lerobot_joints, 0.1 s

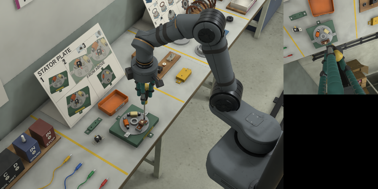R joints 6 -29 14 114 -21 60 -23, 512 92 210, 4 -6 -100, 55 -83 7, 38. Torso joints 770. Base. Camera -126 826 1274, 45 -51 -73, -74 -67 1
{"j1.pos": 5.5, "j2.pos": -29.1, "j3.pos": 13.6, "j4.pos": 113.8, "j5.pos": -21.4, "j6.pos": 60.4, "j7.pos": -22.6, "grip.pos": 29, "t1.pos": 770.0, "forward.pos": 0.0, "left.pos": 0.0, "turn_left.pos": 0.0}

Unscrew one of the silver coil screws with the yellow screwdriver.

{"j1.pos": 4.6, "j2.pos": -27.1, "j3.pos": 15.3, "j4.pos": 111.3, "j5.pos": -21.8, "j6.pos": 63.8, "j7.pos": 2.1, "grip.pos": 17, "t1.pos": 770.2, "forward.pos": 0.0, "left.pos": 0.0, "turn_left.pos": 0.0}
